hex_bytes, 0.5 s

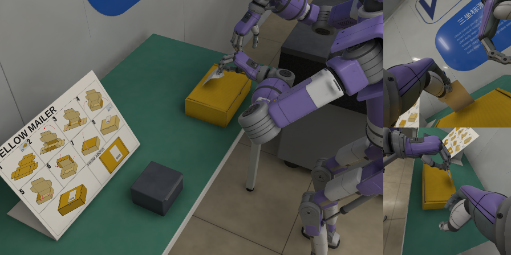R 211 877 1364, 16 99 -1, -86 13 -49, 40, tips 15 19 125, 21 74 125, 4 74 125, -12 75 122. L 107 858 1216, -76 53 38, 47 85 -24, 0, tips 16 -41 123, 21 -50 125, 5 -50 125, -12 -45 119. Base. Camera 1821, 0 69 72, 100 1 0

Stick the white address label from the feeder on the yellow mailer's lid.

896C5D83C8047E17309618008008008008008008008008008008008008079FC7F1994810801FFF800800800800800800800800800800800800800800800
